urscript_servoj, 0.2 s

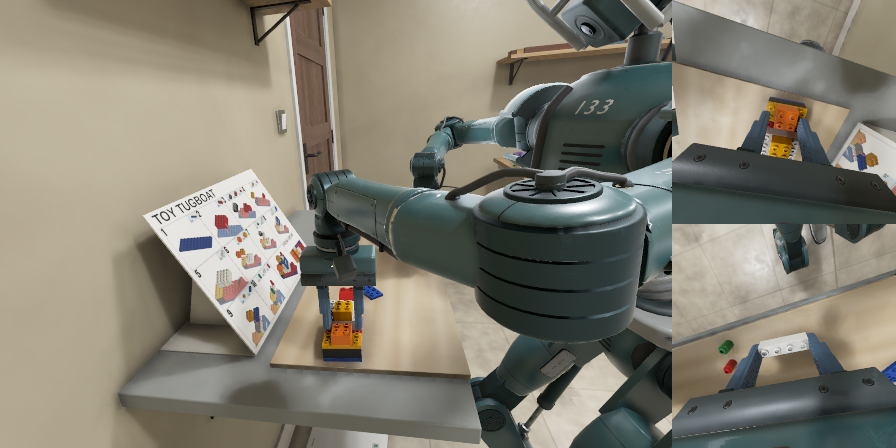R joints 80 71 -96 139 -105 82 -101, 293 -246 52, 0 0 -100, 18 98 0, 63. L joints 85 31 -90 93 -95 88 -30, 484 115 83, 1 1 -100, 100 -5 1, 40. Torso joints 375. Base. Camera 437 571 401, 9 -94 -32, -99 -7 -7
servoj([1.3923, 1.2342, -1.6833, 2.4207, -1.8273, 1.4312, -1.7573]) # right
rq_move(110) # right
servoj([1.4801, 0.5368, -1.5713, 1.6223, -1.6598, 1.5317, -0.5321]) # left
rq_move(163) # left
set_torso([0.375])
set_base([0.000, 0.000, 0.0000])

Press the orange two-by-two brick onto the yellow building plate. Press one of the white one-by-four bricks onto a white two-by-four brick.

servoj([1.4772, 1.0326, -1.6297, 2.3342, -1.7067, 1.5046, -1.4396]) # right
rq_move(136) # right
servoj([1.5006, 0.6600, -1.5615, 1.7824, -1.6414, 1.5522, -0.6276]) # left
rq_move(80) # left
set_torso([0.376])
set_base([0.000, 0.000, 0.0001])
